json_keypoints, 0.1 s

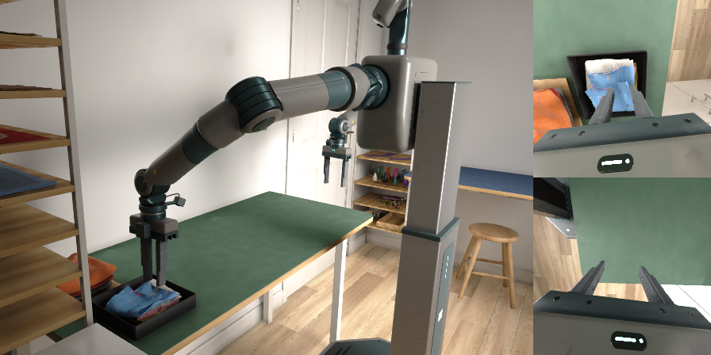R 396 -282 930, 0 0 -100, 100 -9 0, 80. L 361 758 874, -4 6 -100, -99 -10 3, 37. Base. Camera -467 1376 1396, 59 -77 -24, -79 -61 2
{"right": {"points": [395.7, -282.4, 1049.6, 346.2, -277.2, 929.5, 445.9, -286.6, 929.7]}, "left": {"points": [365.7, 751.3, 994.0, 332.6, 755.7, 875.2, 389.7, 761.2, 873.4]}, "base": [0.0, 0.0, 0.000]}

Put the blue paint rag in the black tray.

{"right": {"points": [395.8, -282.5, 1049.5, 346.2, -277.5, 929.4, 445.9, -286.9, 929.6]}, "left": {"points": [363.2, 760.8, 991.9, 333.6, 755.4, 872.2, 389.3, 769.3, 871.6]}}
